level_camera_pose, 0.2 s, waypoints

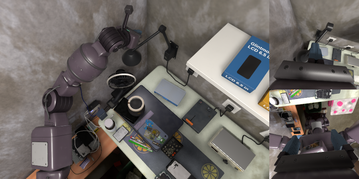R -46 604 -87, 0 100 0, 75 0 -66, 94. L -28 599 525, 50 60 62, 78 0 -63, 0. Camera 1125, -6 91 41, 100 7 0
R488651228500600500575500434094 L493650381550560562578500437000

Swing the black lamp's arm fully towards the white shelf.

L500652392552555565578501437000
